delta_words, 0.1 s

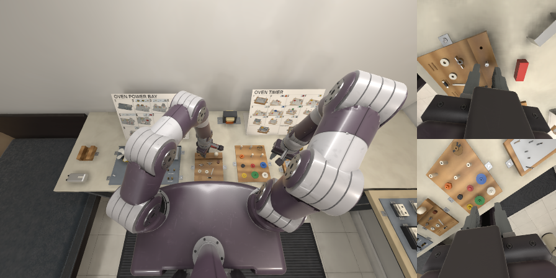R 326 694 279, 0 100 1, 88 1 -47, 32. L -21 840 369, 0 100 0, 49 0 87, 27. Base. Camera 902, 0 87 48, 100 0 0

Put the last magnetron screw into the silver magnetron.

R right 0 tipaway 0 L left 1 down 14 away 1 tipaway 0 B500500500
